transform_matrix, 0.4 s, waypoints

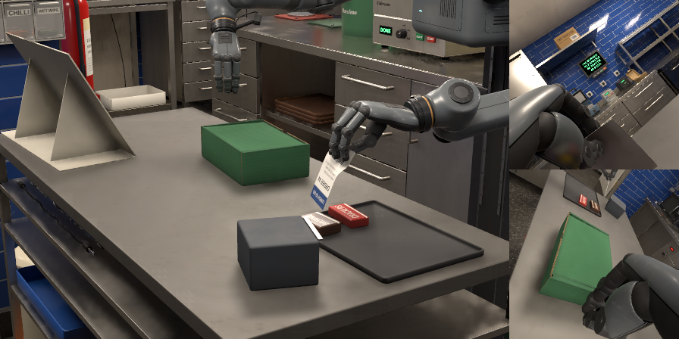R 575 -200 986, 0 0 -100, 25 97 0, 0, tips 16 40 123, 24 51 125, 6 50 124, -13 51 121. L 577 465 1003, 66 -5 -75, -74 5 -67, 0, tips 16 -42 121, 24 -53 124, 6 -53 125, -13 -47 119. Base. Camera 1139 1725 1404, -29 -91 -30, -95 31 -1
right matrix: -0.968 0.250 0.002 0.575 0.250 0.968 -0.004 -0.200 -0.003 -0.003 -1.000 0.986; gripper: 0.000; thumb: 0.016 0.040 0.123; index: 0.024 0.051 0.125; middle: 0.006 0.050 0.124; ring: -0.013 0.051 0.121
left matrix: -0.071 -0.744 0.664 0.577 -0.997 0.055 -0.045 0.465 -0.003 -0.666 -0.746 1.003; gripper: 0.000; thumb: 0.016 -0.042 0.121; index: 0.024 -0.053 0.124; middle: 0.006 -0.053 0.125; ring: -0.013 -0.047 0.119
base: 0.000 0.000 0.000

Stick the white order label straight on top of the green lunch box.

right thumb: 0.017 0.042 0.122; index: 0.024 0.050 0.125
left matrix: -0.004 -0.767 0.641 0.588 -1.000 0.008 0.004 0.314 -0.008 -0.641 -0.767 1.016; thumb: 0.020 -0.060 0.113; index: 0.023 -0.039 0.118; middle: 0.006 -0.044 0.121; ring: -0.013 -0.047 0.120
